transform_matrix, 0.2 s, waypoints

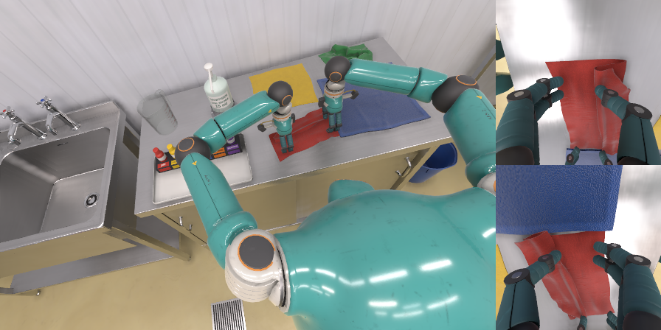R 498 -103 935, -1 0 -100, -100 0 1, 47, tips 0 -34 145, 12 30 146, -12 30 147. L 460 78 937, -1 0 -100, 100 1 -1, 47, tips 0 34 146, 12 -30 147, -12 -30 147. Base. Camera -52 177 1665, 53 6 -85, -18 -97 -18
right matrix: -0.001 -1.000 -0.012 0.498 -1.000 0.001 0.001 -0.103 -0.001 0.012 -1.000 0.935; gripper: 0.047; thumb: 0.000 -0.034 0.145; index: 0.012 0.030 0.146; middle: -0.012 0.030 0.147
left matrix: -0.014 1.000 -0.006 0.460 1.000 0.014 0.002 0.078 0.002 -0.005 -1.000 0.937; gripper: 0.047; thumb: 0.000 0.034 0.146; index: 0.012 -0.030 0.147; middle: -0.012 -0.030 0.147
base: 0.000 0.000 0.000

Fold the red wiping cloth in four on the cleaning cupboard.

right matrix: -0.002 -1.000 -0.022 0.494 -1.000 0.002 0.000 -0.104 0.000 0.022 -1.000 0.936; gripper: 0.046; thumb: 0.000 -0.032 0.145; index: 0.012 0.031 0.146; middle: -0.012 0.031 0.147
left matrix: -0.007 1.000 -0.012 0.455 1.000 0.007 -0.010 0.083 -0.010 -0.012 -1.000 0.937; thumb: 0.000 0.032 0.146; index: 0.012 -0.031 0.147; middle: -0.012 -0.031 0.147
base: 0.000 -0.001 0.000
